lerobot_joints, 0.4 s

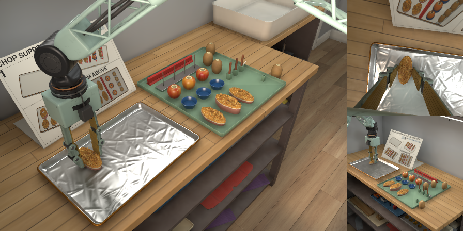R joints -34 59 67 0 53 30, 850 546 37, 0 0 -100, 6 -100 0, 54. Torso joints 158. Camera 211 810 728, 54 -53 -65, -71 -71 -1
{"j1.pos": -33.6, "j2.pos": 59.2, "j3.pos": 67.4, "j4.pos": 0.0, "j5.pos": 53.4, "j6.pos": 30.1, "grip.pos": 31, "t1.pos": 157.7}

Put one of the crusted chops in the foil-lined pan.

{"j1.pos": -33.6, "j2.pos": 59.2, "j3.pos": 67.4, "j4.pos": 0.0, "j5.pos": 53.4, "j6.pos": 30.1, "grip.pos": 41, "t1.pos": 157.7}
